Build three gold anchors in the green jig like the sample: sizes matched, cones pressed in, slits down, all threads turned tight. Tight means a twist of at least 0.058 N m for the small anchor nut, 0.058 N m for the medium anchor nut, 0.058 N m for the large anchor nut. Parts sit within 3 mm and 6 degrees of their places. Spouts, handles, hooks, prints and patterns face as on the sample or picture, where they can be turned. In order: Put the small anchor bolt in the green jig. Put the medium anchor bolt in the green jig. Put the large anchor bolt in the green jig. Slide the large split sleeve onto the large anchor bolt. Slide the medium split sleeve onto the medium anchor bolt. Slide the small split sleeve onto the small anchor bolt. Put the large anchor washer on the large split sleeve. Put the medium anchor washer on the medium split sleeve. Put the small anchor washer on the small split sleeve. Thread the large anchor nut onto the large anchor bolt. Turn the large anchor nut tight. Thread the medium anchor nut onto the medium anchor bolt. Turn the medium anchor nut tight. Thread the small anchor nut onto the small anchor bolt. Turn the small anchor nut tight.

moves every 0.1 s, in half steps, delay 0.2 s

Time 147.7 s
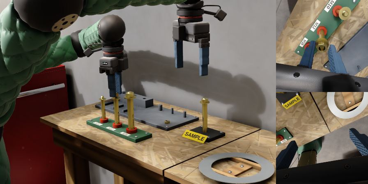C515 R535567550500600500544500410110e462508446 L480599614500600500527500596028e437570729

L496498501500386500500e489466504
L496496501499388498500
L496496501499388498500
L496498501500388500500e491468499
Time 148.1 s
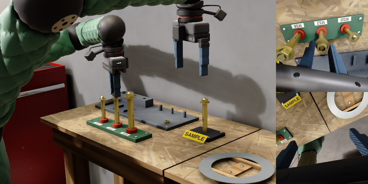C515 R535567550500600500544500410110e462508446 L480598614500600500448500586028e434561730

L498498501498386501500
L498496501500386500500e489460498
L496496501500390500500
L496496499500386500500e490462495
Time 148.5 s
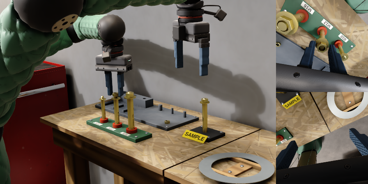C515 R535567550500600500544500410110e462508446 L480599614500600500402500522028e431553730

L498498501499388498500
L498496501499386498500e487458494
L496498501500388500500
L496496501498386501500e486456490
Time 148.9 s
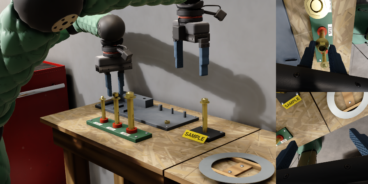C515 R535567550500600500544500410110e462508446 L480599614500600500416501445028e428544729

L498498501498386501500
L498496501500386500500
L498498501500386500500e488454483
L496496501499388498500
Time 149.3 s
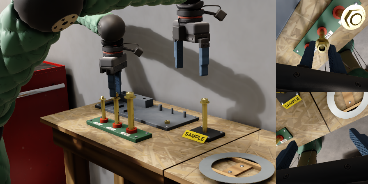C515 R535567550500600500544500410110e462508446 L480599614500600500482500402028e424534727

L496496501499388498500
L496496501500388500500e486452477
L498498501500388500500
L497496499500388500500e484448472
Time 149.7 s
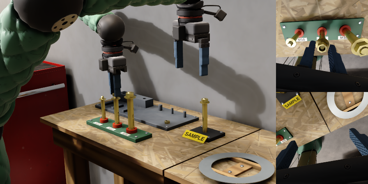C515 R535567550500600500544500410110e462508446 L479599614500600500559500419028e420523724

L496498499499388498500
L496496501499396498500e483450470
L497496503500434500500
L498496501500472500500
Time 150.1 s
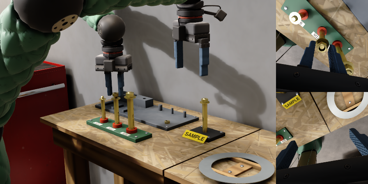C515 R535567550500600500544500410110e462508446 L479599614500600500599500484028e415511718

hold
L498498501499500498472
hold
hold
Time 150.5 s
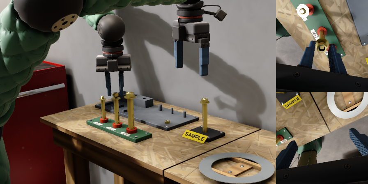C515 R535567550500600500544500410110e462508446 L480599614500600500600500496028e414509717

hold
hold
hold
hold
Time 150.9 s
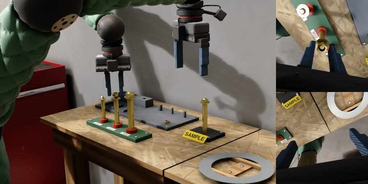C515 R535567550500600500544500410110e462508446 L479598614501600500600499496028e414509717

hold
L496498501500504500500
L496498501500524500500
L496500501500550500500
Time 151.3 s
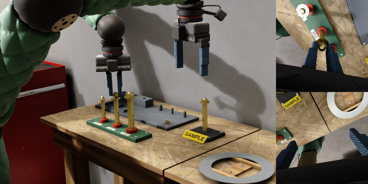C515 R535567550500600500544500410110e462508446 L480598614501600500600499495018e414509717

L496500501500580500500e528552520
L496500501500604500500
L496500501501614502500e534566524
L498500501501616502500
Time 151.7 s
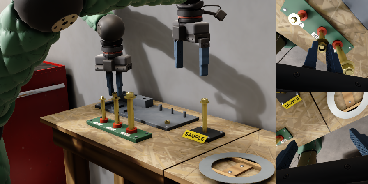C515 R535567550500600500544500410110e462508446 L480599614501600500584499446018e417518722

L498500501500618500500e532564519
L496500501500616500500
L496500501500616500500e528562514
L496500501502618499500
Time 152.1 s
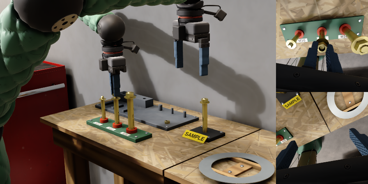C515 R535567550500600500544500410110e462508446 L480599614500600500518500402018e422529726

L496500501502618499500e527560510
L498500501500620500500
L498500501500616500500e525558506
L496500501500618500500
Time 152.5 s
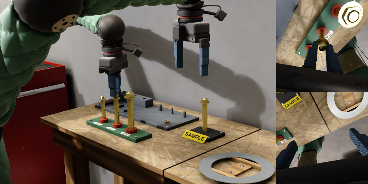C515 R535567550500600500544500410110e462508446 L480599614500600500438500421018e427541729

L496500501502618499500e522552503
L498500501502616499500
L496500501500618500500e520552502
L496500501500618500500
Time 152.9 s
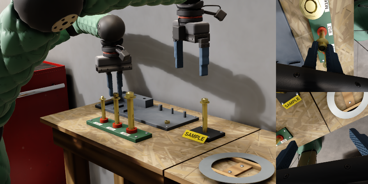C515 R535567550500600500544500410110e462508446 L480599614500600500400500493018e430551730

L496500501500618500500e518548498
L496500501502618499500
L496500501502614499500e518544496
L496500501500618500500
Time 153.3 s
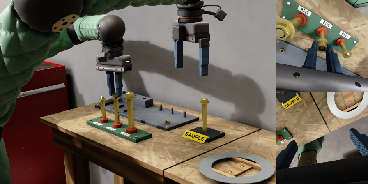C515 R535567550500600500544500410110e462508446 L480599614500600500428500570018e433559730

L496500501500618500500e517546494
L496500501500616500500
L496500501500618500500e514540493
L496498501502608499500
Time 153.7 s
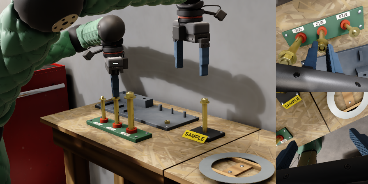C515 R535567550500600500544500410110e462508446 L480599614500600500504500600018e436568730

L496498501502570499500
L496498501500530500500
hold
hold
